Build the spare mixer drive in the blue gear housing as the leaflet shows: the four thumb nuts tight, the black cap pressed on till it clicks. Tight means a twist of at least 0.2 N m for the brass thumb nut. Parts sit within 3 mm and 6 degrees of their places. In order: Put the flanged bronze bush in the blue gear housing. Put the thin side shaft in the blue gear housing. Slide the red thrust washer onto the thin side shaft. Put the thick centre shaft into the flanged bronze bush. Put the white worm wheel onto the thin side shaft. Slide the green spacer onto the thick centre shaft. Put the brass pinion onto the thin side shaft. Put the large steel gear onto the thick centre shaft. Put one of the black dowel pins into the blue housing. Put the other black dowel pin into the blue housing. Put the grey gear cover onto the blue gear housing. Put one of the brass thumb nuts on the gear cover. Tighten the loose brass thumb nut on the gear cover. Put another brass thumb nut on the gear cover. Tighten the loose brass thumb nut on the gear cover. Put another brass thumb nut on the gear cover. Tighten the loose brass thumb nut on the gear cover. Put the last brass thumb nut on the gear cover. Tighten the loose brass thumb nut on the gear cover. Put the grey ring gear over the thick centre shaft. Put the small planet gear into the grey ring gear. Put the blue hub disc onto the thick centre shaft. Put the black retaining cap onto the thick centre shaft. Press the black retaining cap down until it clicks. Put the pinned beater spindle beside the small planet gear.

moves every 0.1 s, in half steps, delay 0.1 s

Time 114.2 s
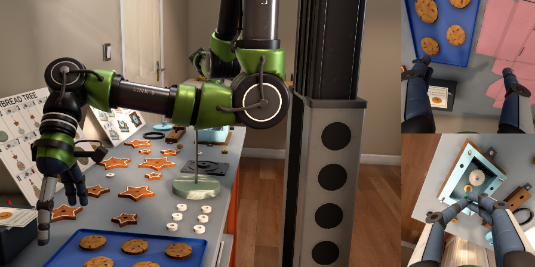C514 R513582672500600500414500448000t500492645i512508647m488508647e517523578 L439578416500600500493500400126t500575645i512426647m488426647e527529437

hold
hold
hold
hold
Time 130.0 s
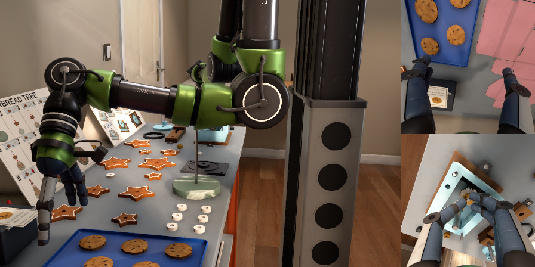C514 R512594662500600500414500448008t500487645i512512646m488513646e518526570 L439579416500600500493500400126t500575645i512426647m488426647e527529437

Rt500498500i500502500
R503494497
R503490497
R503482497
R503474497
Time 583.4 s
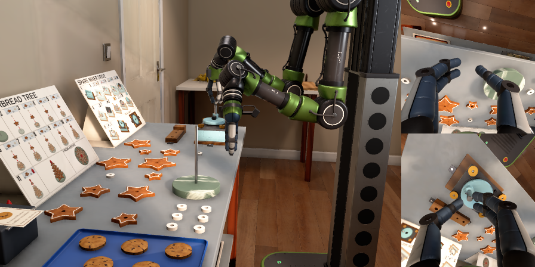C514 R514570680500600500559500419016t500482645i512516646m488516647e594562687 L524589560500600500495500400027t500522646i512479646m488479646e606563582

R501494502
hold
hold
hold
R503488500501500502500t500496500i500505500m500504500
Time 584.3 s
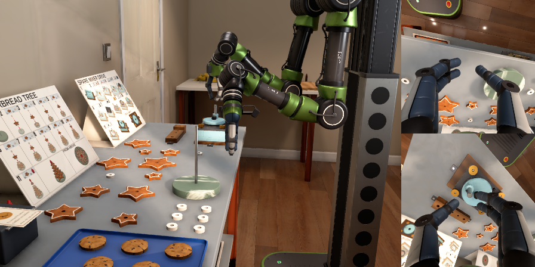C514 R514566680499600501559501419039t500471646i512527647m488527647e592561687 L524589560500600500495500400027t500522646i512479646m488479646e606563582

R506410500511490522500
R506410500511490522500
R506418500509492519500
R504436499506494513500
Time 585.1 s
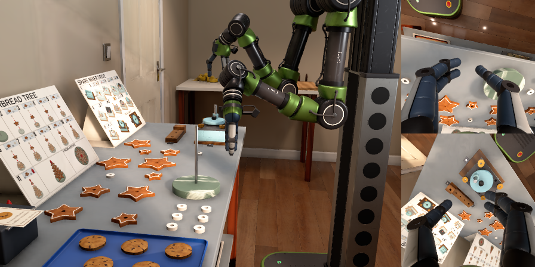C514 R514544680482598508564518425059t500461646i512538646m488538647e586560683 L524589560500600500495500400027t500522646i512479646m488479646e606563582

hold
hold
R500504500498500491500t500504500i500496500m500496500
R498512501494500484500t500512500i500488500m500488500
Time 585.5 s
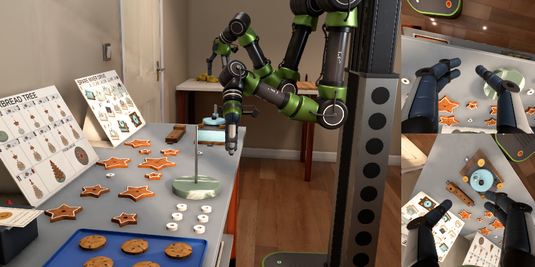C514 R515544680481598507564518425059t500461646i512537646m488537647e586560683 L524589560500600500495500400027t500522646i512479646m488479646e606563582

R497530503492500478500t500512500m500488500
R495546504490500477500t500512500i500488500m500488500
R500560503490500479500t500512500i500488500m500488500
R501568502494500484500t500503499i500498499m500497499
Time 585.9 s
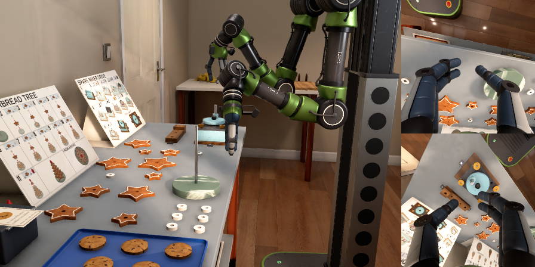C514 R514549680493600503565507424032t500475646i512524647m488524647e584559683 L524589560500600500495500400027t500522646i512479646m488479646e606563582

R503574500495500488500t500510497i500493498m500492498
R503578500t500502500i500499500m500499500
R503580500t500508498i500494499m500494499
R503580500499500498500t500500501i500500501m500499501
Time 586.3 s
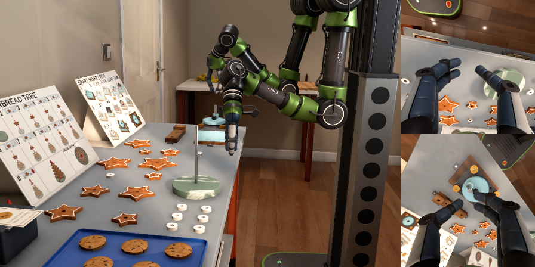C514 R514561680500600501565501424019t500483644i512519646m488518646e588560686 L524589560500600500495500400027t500522646i512479646m488479646e606563582

R503570500t500502500i500498500m500498500
R503558500t500509497i500493498m500493498
R503542500t500501500i500499500m500499500
R501530502t500496502i500501501m500502501
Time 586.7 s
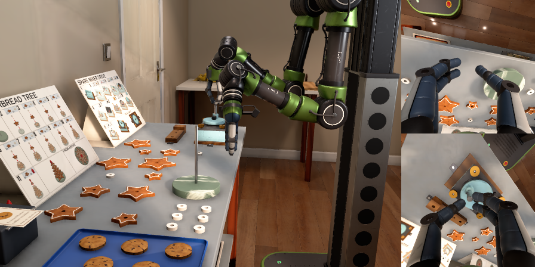C514 R514572680500600500565500424008t500489643i512514645m488513645e595562688 L524589560500600500495500400027t500522646i512479646m488479646e606563582

R503518500
R501510502
hold
hold
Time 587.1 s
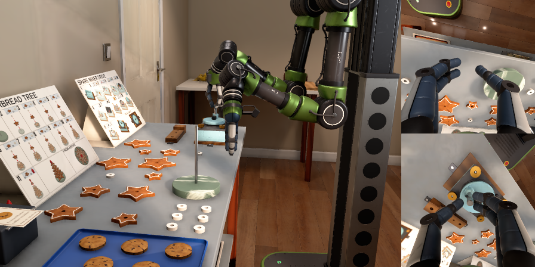C514 R514575680500600500565500424016t500483646i512516646m488516647e597562689 L524589560500600500495500400027t500522646i512479646m488479646e606563582

R503500500
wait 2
Rt500506500i500496500m500495500
hold
Rt500506500i500496500m500495500
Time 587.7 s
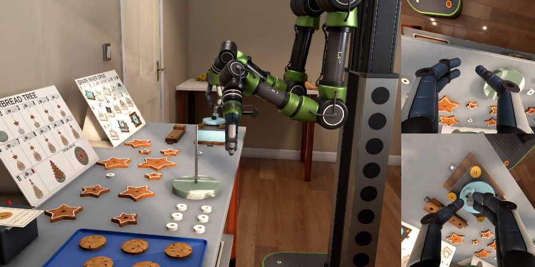C514 R514576680500600500565500424012t500485646i512515646m488515647e598562689 L524589560500600500495500400027t500522646i512479646m488479646e606563582

Rt500506500i500496500m500495500
Rt500506500i500496500m500495500
Rt500501500i500495500m500495500
Rt500503498i500498499m500498499
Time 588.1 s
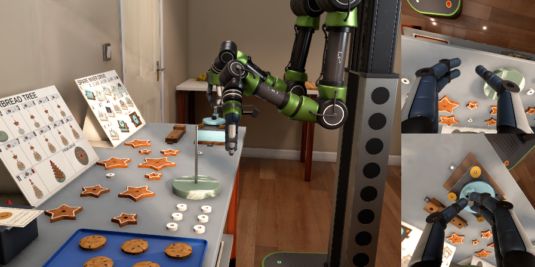C514 R514576680500600500565500424003t500491647i512512647m488510647e598562689 L524589560500600500495500400027t500522646i512479646m488479646e606563582

Rt500504497m500498498
Rt500505498
Ri500498499
hold
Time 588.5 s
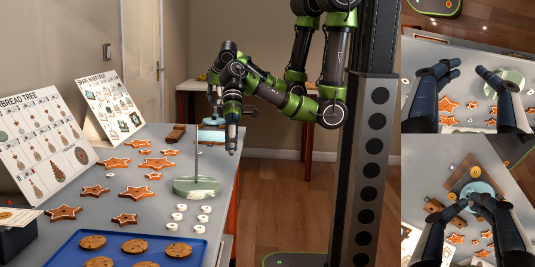C514 R514576680500600500565500424002t500491645i512512647m488510646e598562689 L524589560500600500495500400027t500522646i512479646m488479646e606563582

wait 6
R501498502500502500500
hold
R498498501500504500500
hold
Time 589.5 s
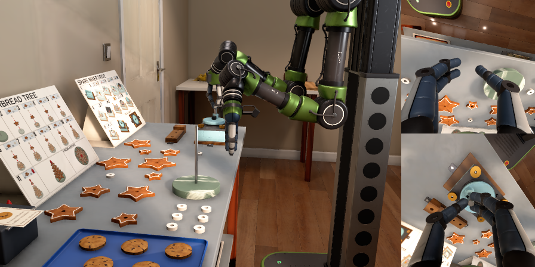C514 R514576680500600500565500424002t500492646i512512647m488510646e597562689 L524589560500600500495500400027t500522646i512479646m488479646e606563582

hold
hold
hold
R503498500500506500500
R503498500500512500500
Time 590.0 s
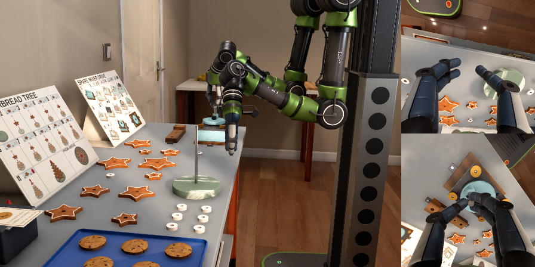C514 R514576680500600500564500423002t500492646i512512647m488510646e597562688 L524589560500600500495500400027t500522646i512479646m488479646e606563582

R503498500500512500500
R501500502500510500500
hold
Rt500503499i500496499
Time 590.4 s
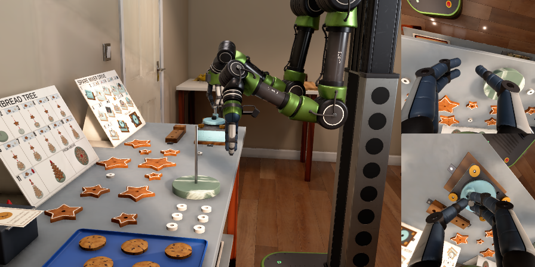C514 R514576680500600500559500420002t500492646i512512647m488510646e596562688 L524589560500600500495500400027t500522646i512479646m488479646e606563582

R503498500
hold
hold
Rt500502499i500498499m500499500
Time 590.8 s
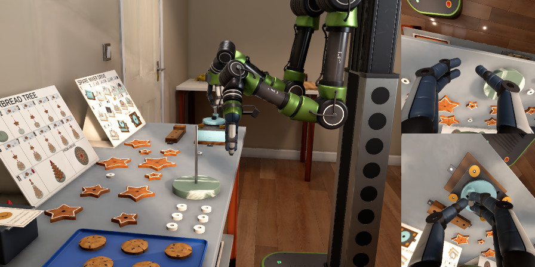C514 R514576680500600500558500419002t500491646i512511647m488510646e596562688 L524589560500600500495500400027t500522646i512479646m488479646e606563582

Rt500501500i500501500m500499500
Rt500498500i500502500m500502500
Rt500497500i500503500m500503500
Rt500496500i500504500m500504500
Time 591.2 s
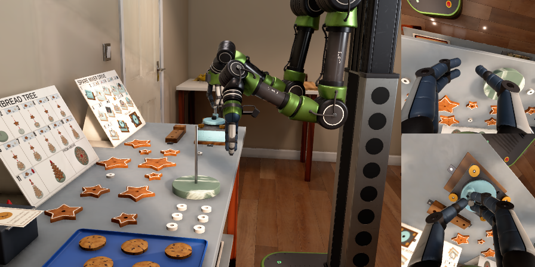C514 R514576680500600500558500419004t500490646i512513647m488511646e596562688 L524589560500600500495500400027t500522646i512479646m488479646e606563582

Rt500492500i500506500m500507500
Rt500494500i500503500m500504500
Ri500501500
Ri500499500
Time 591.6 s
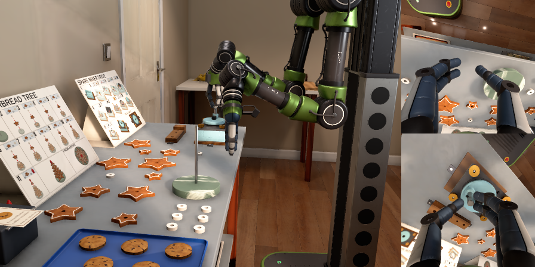C514 R514576680500600500558500419017t500483646i512518647m488516646e596562688 L524589560500600500495500400027t500522646i512479646m488479646e606563582

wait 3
R501500502
R500500503
R497500503
R497498503
R497498503
R497498503
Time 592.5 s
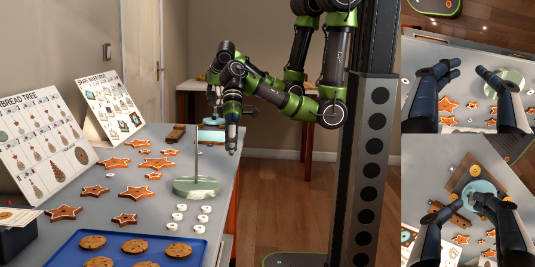C514 R513576680500600500558500419017t500483646i512517647m488516646e596562688 L524589560500600500495500400027t500522646i512479646m488479646e606563582

hold
R498498501
hold
R500500500
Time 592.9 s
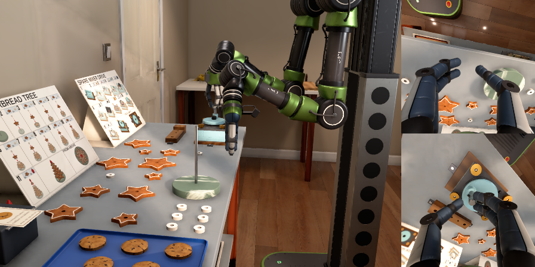C514 R513576681500600500558500419017t500483646i512517647m488516646e595562688 L524589560500600500495500400027t500522646i512479646m488479646e606563582

hold
Ri500499499
hold
hold
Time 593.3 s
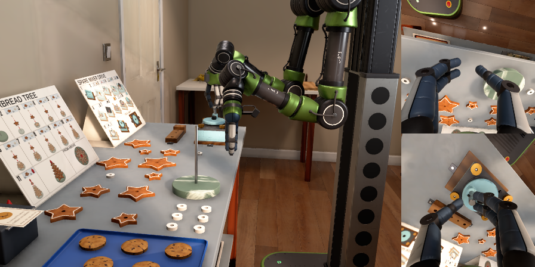C514 R512576681500600500558500419017t500483646i512517647m488516646e595562688 L524589560500600500495500400027t500522646i512479646m488479646e606563582

R503498500i500499500
R506498500
R507498499i500498500
R507498499i500499500
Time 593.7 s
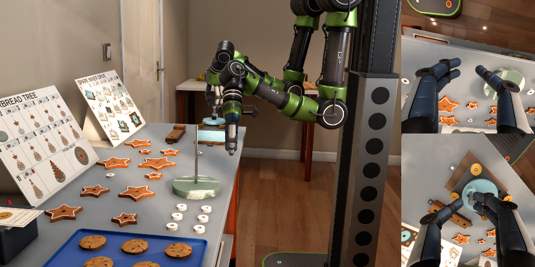C514 R513576681500600500558500419017t500483646i512517646m488516646e595562688 L524589560500600500495500400027t500522646i512479646m488479646e606563582

R507496499
R506490500i500501500
R503482500
R503472500
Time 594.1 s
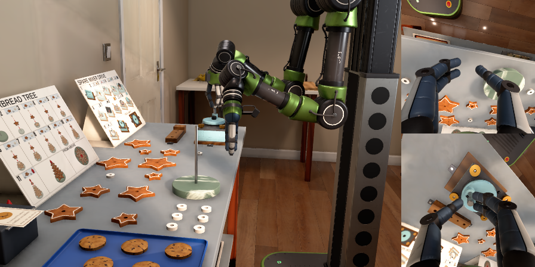C514 R513575680500600500558500419016t500483646i512516646m488516646e595562688 L524589560500600500495500400027t500522646i512479646m488479646e606563582

R503468500
R503468500
R501474502
R501482502
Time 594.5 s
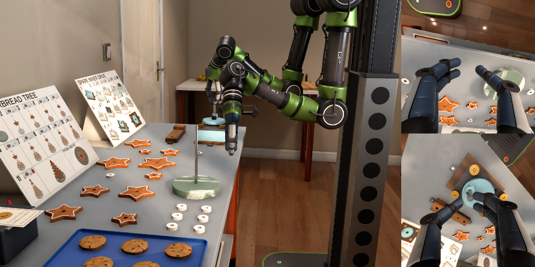C514 R513571680500600500558500419017t500483646i512517646m488516646e593562687 L524589560500600500495500400027t500522646i512479646m488479646e606563582

hold
hold
hold
hold
R503490500501500502500t500492499i500508500m500508500
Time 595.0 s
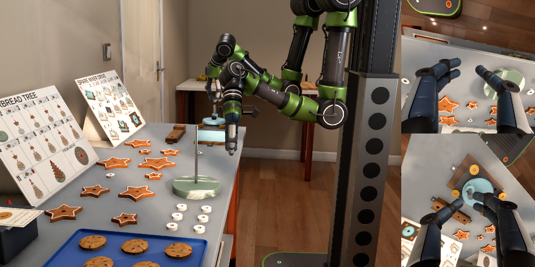C514 R513569681500600500558500419017t500483646i512517646m488516646e592561687 L524589560500600500495500400027t500522646i512479646m488479646e606563582

R503478500501500504500t500484499i500516500m500517500
R503460500504498507500t500480500i500520500m500520500
R504442499505494512500m500515500
R504422499507492517500
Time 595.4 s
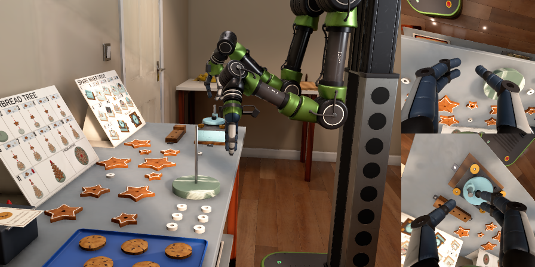C514 R513565681498600501559502419050t500466646i512533647m488533647e591561687 L524589560500600500495500400027t500522646i512479646m488479646e606563582

R504410499510490521500
R506410500510490521500
R504418499509492519500
R504436502506494513500
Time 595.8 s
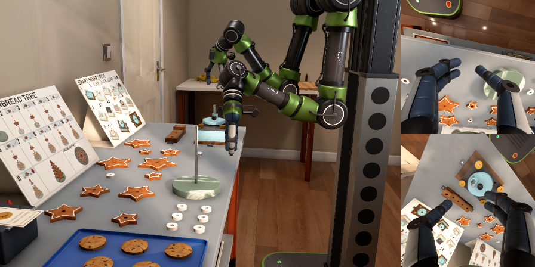C514 R513551680487599506562513423059t500461646i512538646m488538647e588560685 L524589560500600500495500400027t500522646i512479646m488479646e606563582

R503456500
R503474500501498504500
hold
hold
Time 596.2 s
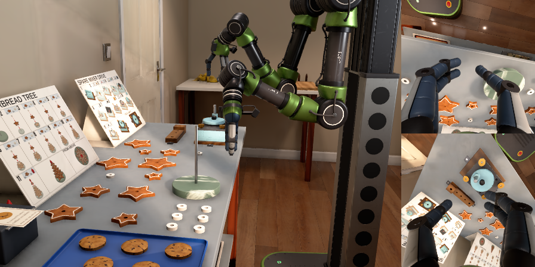C514 R513544680482598507563517424059t500461646i512538646m488538647e585559683 L524589560500600500495500400027t500522646i512479646m488479646e606563582

hold
hold
hold
hold
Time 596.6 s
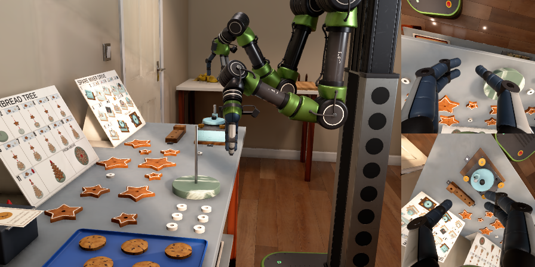C514 R514544680481598507563518424059t500461646i512538646m488538647e585559683 L524589560500600500495500400027t500522646i512479646m488479646e606563582

hold
hold
hold
hold
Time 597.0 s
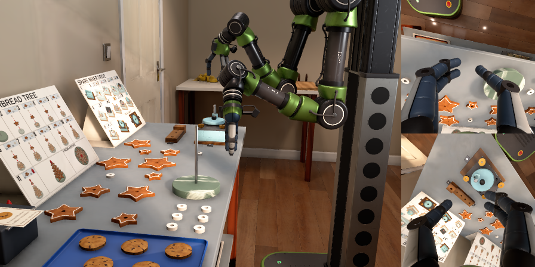C514 R513544680482598507563518424059t500461646i512538646m488538647e585559683 L524589560500600500495500400027t500522646i512479646m488479646e606563582

done
